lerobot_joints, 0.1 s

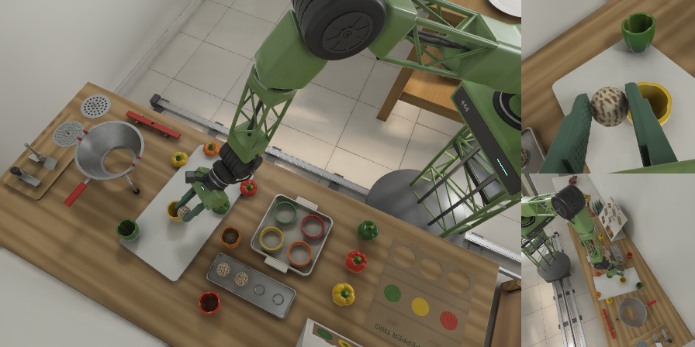R joints 3 60 104 152 42 9, 1039 26 111, 79 28 -55, 33 -94 0, 35. Torso joints 870. Base. Camera 908 403 1055, -11 -43 -90, -97 24 1
{"j1.pos": 2.9, "j2.pos": 60.1, "j3.pos": 104.3, "j4.pos": 152.0, "j5.pos": 42.3, "j6.pos": 8.8, "grip.pos": 34, "t1.pos": 870.4, "forward.pos": 0.0, "left.pos": 0.0, "turn_left.pos": 0.0}

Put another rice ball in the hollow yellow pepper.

{"j1.pos": 3.2, "j2.pos": 60.2, "j3.pos": 103.9, "j4.pos": 151.5, "j5.pos": 42.1, "j6.pos": 9.2, "grip.pos": 33, "t1.pos": 870.4, "forward.pos": 0.1, "left.pos": 0.0, "turn_left.pos": 0.0}
